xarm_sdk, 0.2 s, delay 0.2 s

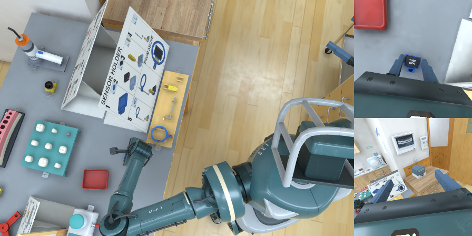R 353 -261 523, 89 45 -7, 46 -89 0, 110. L 320 478 24, 20 32 -92, 85 -52 1, 46. Base. Camera 20 356 1385, 27 -8 -96, -32 -95 -1
right.set_servo_cartesian([352.8, -260.8, 523.3, 177.4, -86.0, 29.6])
right.set_gripper_position(850)
left.set_servo_cartesian([320.5, 477.6, 24.5, 179.5, -22.3, 58.7])
left.set_gripper_position(354)
base.move(0.0, 0.0, 0.0)

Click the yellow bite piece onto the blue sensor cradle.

right.set_servo_cartesian([352.7, -260.9, 523.3, 177.4, -86.0, 29.6])
left.set_servo_cartesian([337.2, 440.3, 63.0, 175.8, -16.6, 59.1])
